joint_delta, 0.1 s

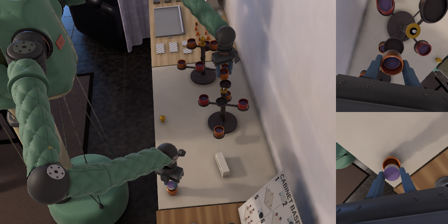R joints 80 76 -115 114 -110 59 -14, 589 -495 71, 0 0 -100, 85 -53 0, 36. L joints 90 19 -102 82 -89 77 -12, 886 -39 267, 0 0 -100, -97 -25 0, 47. Torso joints 850. Base. Camera 633 -1355 1397, -2 70 -72, 100 -6 -8

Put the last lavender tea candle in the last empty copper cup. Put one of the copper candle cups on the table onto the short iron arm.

R489487500491493490508465 L500500500501500500501490 B500500500
